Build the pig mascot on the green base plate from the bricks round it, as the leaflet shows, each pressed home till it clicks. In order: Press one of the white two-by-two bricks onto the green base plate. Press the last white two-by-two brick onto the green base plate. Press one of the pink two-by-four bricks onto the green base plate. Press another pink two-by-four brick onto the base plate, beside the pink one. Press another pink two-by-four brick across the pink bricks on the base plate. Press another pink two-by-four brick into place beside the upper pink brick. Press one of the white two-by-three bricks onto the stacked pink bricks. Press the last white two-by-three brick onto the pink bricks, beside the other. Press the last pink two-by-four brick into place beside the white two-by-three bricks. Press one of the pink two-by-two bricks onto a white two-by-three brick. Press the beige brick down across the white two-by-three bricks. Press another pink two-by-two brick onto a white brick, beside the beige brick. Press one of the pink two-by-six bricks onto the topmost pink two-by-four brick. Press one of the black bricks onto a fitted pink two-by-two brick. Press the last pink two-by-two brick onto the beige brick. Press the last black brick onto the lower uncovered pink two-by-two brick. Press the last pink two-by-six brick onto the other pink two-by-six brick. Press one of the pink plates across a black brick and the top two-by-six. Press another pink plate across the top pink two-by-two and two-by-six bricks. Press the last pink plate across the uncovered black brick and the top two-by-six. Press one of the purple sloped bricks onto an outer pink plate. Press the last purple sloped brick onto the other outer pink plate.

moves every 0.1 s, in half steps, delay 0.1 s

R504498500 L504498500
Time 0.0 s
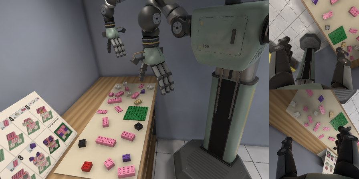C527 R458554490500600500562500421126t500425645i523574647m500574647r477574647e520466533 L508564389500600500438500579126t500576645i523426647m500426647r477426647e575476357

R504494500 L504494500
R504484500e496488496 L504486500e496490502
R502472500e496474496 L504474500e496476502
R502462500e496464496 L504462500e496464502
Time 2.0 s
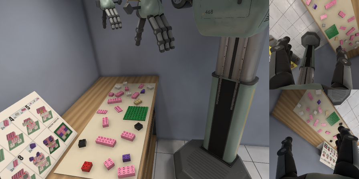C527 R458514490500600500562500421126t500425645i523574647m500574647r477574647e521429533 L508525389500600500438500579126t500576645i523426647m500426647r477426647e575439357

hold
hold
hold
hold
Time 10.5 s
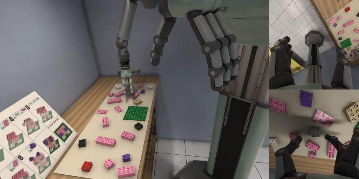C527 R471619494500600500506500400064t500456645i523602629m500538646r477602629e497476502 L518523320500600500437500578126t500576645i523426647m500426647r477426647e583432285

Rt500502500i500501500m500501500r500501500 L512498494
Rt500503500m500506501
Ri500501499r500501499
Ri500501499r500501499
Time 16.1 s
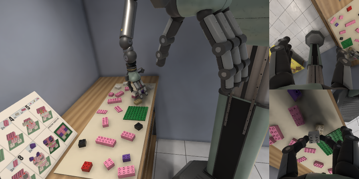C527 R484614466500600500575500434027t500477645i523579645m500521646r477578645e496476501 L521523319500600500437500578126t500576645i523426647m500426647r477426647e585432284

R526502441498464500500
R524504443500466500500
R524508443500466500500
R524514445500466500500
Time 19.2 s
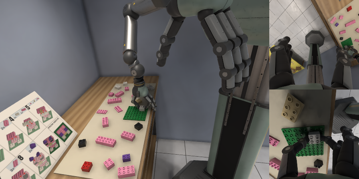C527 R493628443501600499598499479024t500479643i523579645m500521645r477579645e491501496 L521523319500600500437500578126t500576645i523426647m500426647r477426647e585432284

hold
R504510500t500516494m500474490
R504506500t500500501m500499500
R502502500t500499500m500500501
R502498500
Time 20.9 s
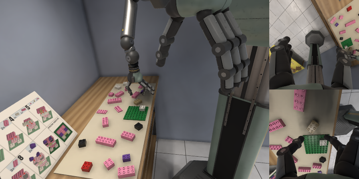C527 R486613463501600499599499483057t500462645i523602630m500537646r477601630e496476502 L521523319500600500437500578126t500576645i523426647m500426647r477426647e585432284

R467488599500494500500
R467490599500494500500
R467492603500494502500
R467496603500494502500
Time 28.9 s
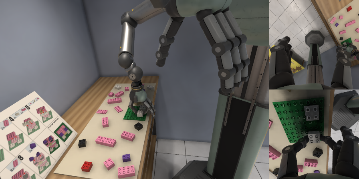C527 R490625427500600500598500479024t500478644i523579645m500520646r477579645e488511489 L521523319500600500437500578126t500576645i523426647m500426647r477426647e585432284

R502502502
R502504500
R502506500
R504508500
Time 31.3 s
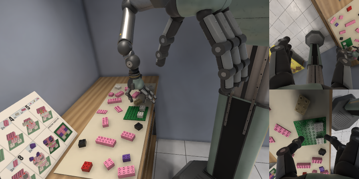C527 R488614443501600500596499472058t500461644i523600631m500537647r477600631e491493498 L521523319500600500437500578126t500576645i523426647m500426647r477426647e585432284

R487490598500514500500
R487496598500514500500e524440515
R489500598500512502500
R489506596500512502500
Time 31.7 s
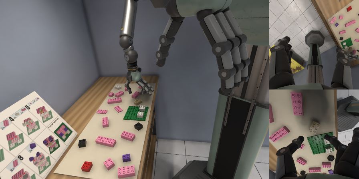C527 R485612465500600500592500462058t500461644i523602629m500537647r477602629e496476502 L521523319500600500437500578126t500576645i523426647m500426647r477426647e585432284

R491512590500512500500
R492516574500510500500
R496522554500508500500
R497522530
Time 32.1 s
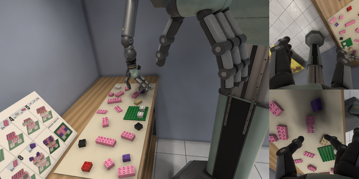C527 R482616483500600500589500454058t500461644i523602629m500537647r477602629e498471502 L521523319500600500437500578126t500576645i523426647m500426647r477426647e585432284

R502518512
hold
R502502500
hold
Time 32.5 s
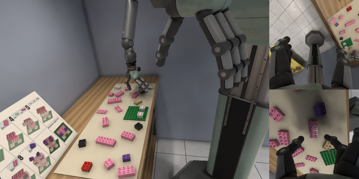C527 R482619486500600500588500453058t500461644i523602629m500537647r477602629e497474502 L521523319500600500437500578126t500576645i523426647m500426647r477426647e585432284

hold
hold
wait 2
R504508504500502502500t500503501m500496500r500501500
R506518508500504502500t500505501m500495500
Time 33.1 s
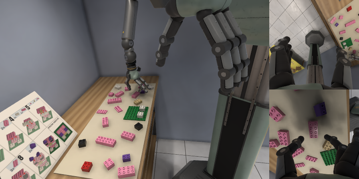C527 R482620486500600500588500453058t500461645i523602629m500537647r477602629e497474502 L521523319500600500437500578126t500576645i523426647m500426647r477426647e585432284

R506514508500504500500t500505500m500495500
R502504504t500505500m500495500
R502512504500502500500t500501500m500499500
R504524504t500509498i500499501m500486497r500498502
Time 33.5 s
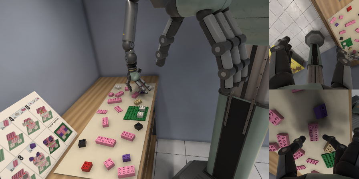C527 R482623487500600500587500451048t500466645i523602629m500531647r477603629e497477502 L521523319500600500437500578126t500576645i523426647m500426647r477426647e585432284

R504526504500502500500t500501500i500501500m500498500r500499500
R502520502t500503499m500496499
R502512500t500500501m500504501r500501499
R504506500r500504496
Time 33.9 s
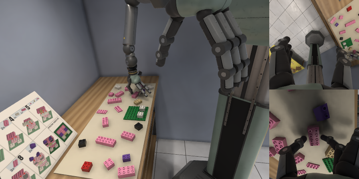C527 R483628487500600500587500450039t500469644i523604628m500526646r477599632e496482502 L521523319500600500437500578126t500576645i523426647m500426647r477426647e585432284

Rr500504496
hold
R502498500r500503498
Rr500502498
Rt500502500m500499500r500503497
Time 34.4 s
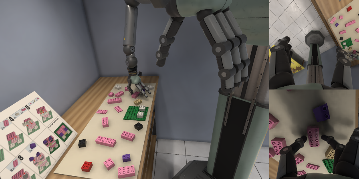C527 R483629488500600500587500450041t500470645i523603629m500528646r477600632e495483502 L521523319500600500437500578126t500576645i523426647m500426647r477426647e585432284

Rt500506500m500495500
Rt500509500m500492500
Rt500511500m500489500
Rt500503499i500499501m500497499
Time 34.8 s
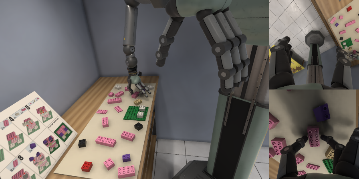C527 R483629488500600500587500450033t500474645i523603629m500525646r477602629e495483502 L521523319500600500437500578126t500576645i523426647m500426647r477426647e585432284

Rt500505498i500497502m500493497r500496503
Rt500508497i500494505m500488496r500494505
Ri500494505m500487496r500494505
Rt500509497i500494505r500494505
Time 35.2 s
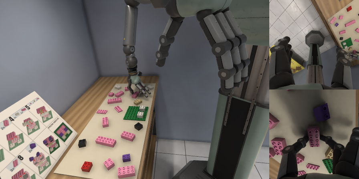C527 R483629488500600500587500450027t500477645i523600631m500522646r477600631e495483502 L521523319500600500437500578126t500576645i523426647m500426647r477426647e585432284

Ri500494505r500494505
Ri500493505r500493505
Ri500493505r500493504
Ri500494504r500493504
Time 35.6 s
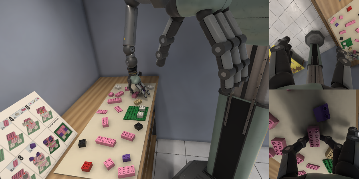C527 R483629488500600500587500450027t500477645i523593637m500522646r477593637e495483502 L521523319500600500437500578126t500576645i523426647m500426647r477426647e585432284

Ri500494503r500493504
Ri500496502r500493504
Ri500496502r500493504
Ri500495503r500494503
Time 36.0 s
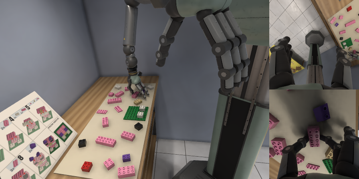C527 R483629488500600500587500450027t500477645i523585642m500522646r477584642e495483502 L521523319500600500437500578126t500576645i523426647m500426647r477426647e585432284

R502496500
R502480498
R504464490
R503454468500494500500
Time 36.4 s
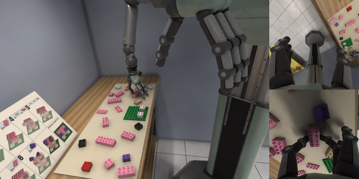C527 R483627487500600500587500450027t500477645i523581644m500522646r477579645e496481502 L521523319500600500437500578126t500576645i523426647m500426647r477426647e585432284

R502454442500490500500
R503460420500486500500
R503470402500482500500
R503480394500482500500
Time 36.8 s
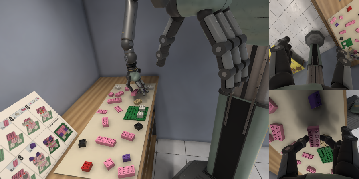C527 R483618476500600500590500456027t500477645i523580645m500522646r477579645e497476502 L521523319500600500437500578126t500576645i523426647m500426647r477426647e585432284

R503488392500482500500
R504498390500482500500
R505504398500482500500
R503512412500484500500
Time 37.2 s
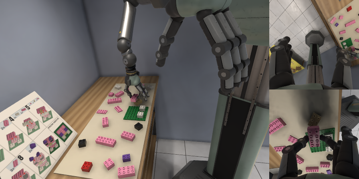C527 R483616452500600500595500469027t500477645i523580645m500522646r477579645e493485500 L521523319500600500437500578126t500576645i523426647m500426647r477426647e585432284

R502520432502488500500
R503530458
R503536484500498500500
R504530496
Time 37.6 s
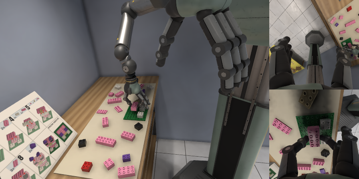C527 R483620437500600501598500478027t500477645i523580645m500522646r477579645e489500495 L521523319500600500437500578126t500576645i523426647m500426647r477426647e585432284

R504518500
R504508502
hold
hold
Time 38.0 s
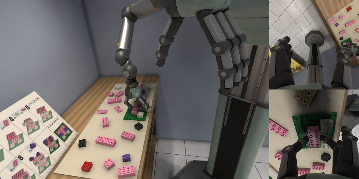C527 R483625437500600500598500478027t500477645i523580645m500522646r477579645e489504493 L521523319500600500437500578126t500576645i523426647m500426647r477426647e585432284

hold
Rt500511496i500502499m500483494r500501499
Rt500521492i500503498m500469486r500504498
Rt500531485m500455473r500503499
Rt500531484i500501499m500455472r500501500
Rt500531484i500498501r500498501
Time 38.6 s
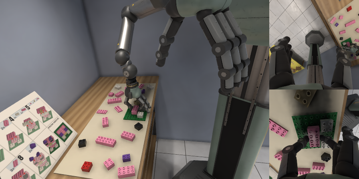C527 R483625437500600500598500478025t500478644i523582643m500521646r477581643e489504493 L521523319500600500437500578126t500576645i523426647m500426647r477426647e585432284

Ri500497501r500497501
Ri500496502r500497501
hold
hold
R506500498
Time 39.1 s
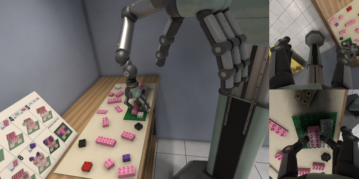C527 R483625437500600500598500478024t500479644i523579645m500521646r477578645e489504493 L521523319500600500437500578126t500576645i523426647m500426647r477426647e585432284

R508502496498500498500
R508502496
R504502498
R504504500
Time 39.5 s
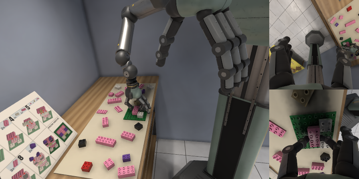C527 R484626436501600499598499478024t500479644i523579645m500521646r477578645e489504493 L521523319500600500437500578126t500576645i523426647m500426647r477426647e585432284

R504506500
R504508500
R502510500
R502516500
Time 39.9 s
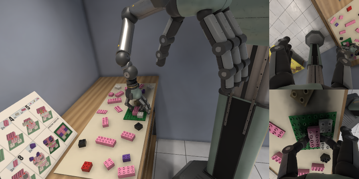C527 R484627436501600499598499478024t500479644i523579645m500521646r477578645e489505493 L521523319500600500437500578126t500576645i523426647m500426647r477426647e585432284

R504520500
R504524500
R504524500
R504524500
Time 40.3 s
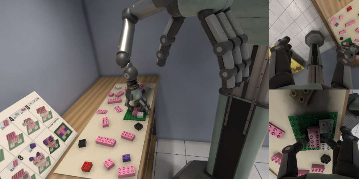C527 R484628436501600499598499478024t500480643i523579645m500522645r477578645e489506493 L521523319500600500437500578126t500576645i523426647m500426647r477426647e584432284

hold
hold
R504516500t500523491i500499500m500464483
R504508500t500508498i500499500m500486497
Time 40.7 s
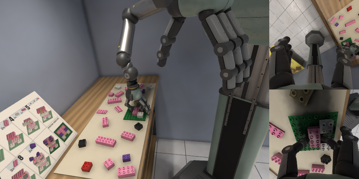C527 R484628436500600499598500478024t500480643i523579645m500522645r477578645e489506493 L521523319500600500437500578126t500576645i523426647m500426647r477426647e584432284

R504504500500500498500t500499500i500501500m500500501
R504500500i500501500
R504496500m500500499
R504490500t500499500m500500499
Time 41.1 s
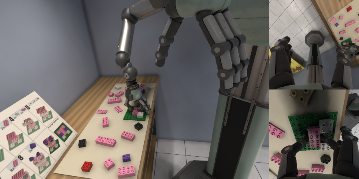C527 R484628436501600499598499478028t500477643i523579645m500524646r477578645e489506493 L520523319500600500437500578126t500576645i523426647m500426647r477426647e585432284

R504480500t500498500m500502500
R502468500t500492500i500508496m500506500r500508496
R498460496500504500500t500486501i500513492m500511501r500516491
R488460494500510502500t500485502i500517489m500513501r500517490
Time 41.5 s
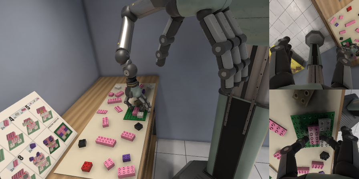C527 R484623436501600499598499478036t500474643i523582643m500527646r477582643e489503494 L521523319500600500437500578126t500576645i523426647m500426647r477426647e585432284

R474466489500520502500t500485502i500515489m500513501r500515490
R461470483502530500500t500486501i500511492m500512501r500510492
R455476479502536500500t500486500i500507494m500512500r500507494
R455484479500536500500t500487500i500504497m500512500
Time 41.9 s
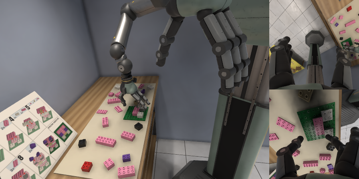C527 R477616433501600500592499461067t500457645i523599632m500542647r477599632e488500494 L521523319500600500437500578126t500576645i523426647m500426647r477426647e585432284

R455488479500536502500t500490500m500509500r500503498
R455490479502536502500i500502499
R453492479500536502500
R455494481500536500500
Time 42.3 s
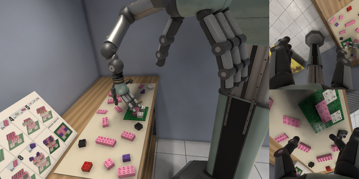C527 R466614429500600500578500437088t500447645i523603629m500552647r477603629e486504490 L521523319500600500437500578126t500576645i523426647m500426647r477426647e585432284

R455496479500536500500
R455498479502536502500
R455500479502536502500e483522471
R455502479500536500500i500502498e481518467
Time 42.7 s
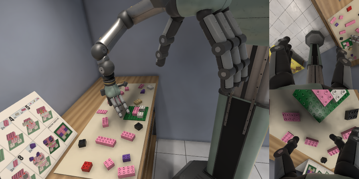C527 R455613425500600500558500418089t500446645i523601630m500553647r477603629e483509485 L521523319500600500437500578126t500576645i523426647m500426647r477426647e585432284

R453502479500536500500e485524466
R455506481500534502500e487526466
R459512483500532502500
R464514485500530502500
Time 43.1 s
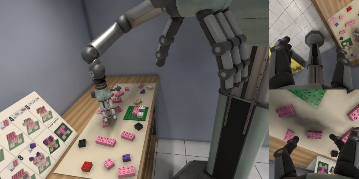C527 R445615421500600500534500406089t500446645i523601631m500553647r477603629e480513479 L521523319500600500437500578126t500576645i523426647m500426647r477426647e585432284

R478518489500520500500
R492516494500508500500
R500508498500502502500
hold
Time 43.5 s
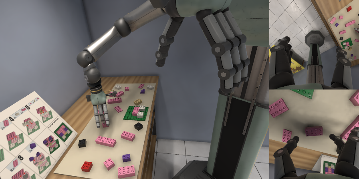C527 R440619419500600500521500402089t500446645i523601631m500553647r477603629e478517474 L521523319500600500437500578126t500576645i523426647m500426647r477426647e585432284

hold
hold
hold
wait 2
R504514500t500503500i500502498m500498500
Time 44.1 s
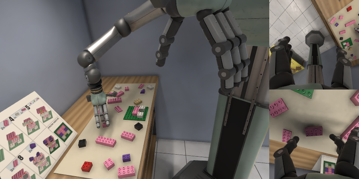C527 R440619419500600500522500402089t500446645i523601631m500553647r477603629e479517474 L521523319500600500437500578126t500576645i523426647m500426647r477426647e585432284

R504530502t500507500m500495500
R504536502t500510500m500491500
R502534502t500510500i500502498m500489500
R502526500t500508500m500489500
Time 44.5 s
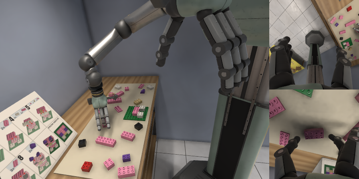C527 R440624419500600500522500402080t500451645i523601631m500549647r477603629e479520472 L521523319500600500437500578126t500576645i523426647m500426647r477426647e585432284

R502514500m500489500
R502504500t500505500m500490500
R504500500t500506500m500495500
Rt500500499m500498499
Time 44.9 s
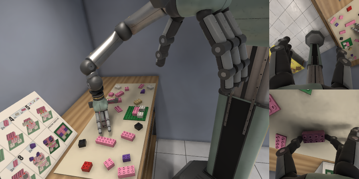C527 R440629419500600500522500402061t500458645i523600631m500537647r477603629e479522471 L521523319500600500437500578126t500576645i523426647m500426647r477426647e585432284

Rt500503499i500501499m500493498r500499501
Rt500506499i500498501m500488498r500496504
Rt500508499i500495504m500486497r500492506
Ri500494505m500487498r500492506
Rt500510499i500495504m500486498r500494505
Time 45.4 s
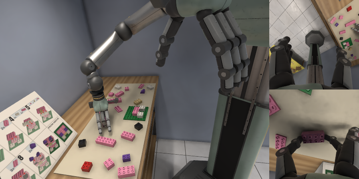C527 R440629419500600500522500402059t500458645i523596635m500535646r477599632e479522471 L521523319500600500437500578126t500576645i523426647m500426647r477426647e585432284

Ri500497502r500493504
Ri500497502r500493504
R502494500r500493504
R504480502i500498501r500493504
